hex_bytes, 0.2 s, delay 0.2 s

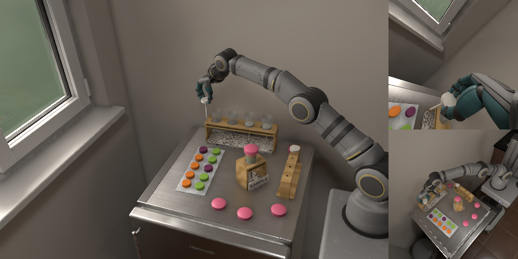R -13 650 1190, -3 100 4, -60 -5 80, 29, tips 13 18 104, 18 60 105, 3 60 105. Base. Camera 906, -5 55 83, 100 8 0

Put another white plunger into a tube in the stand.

7F380A806800800800D22800800800800800800800800800805617801
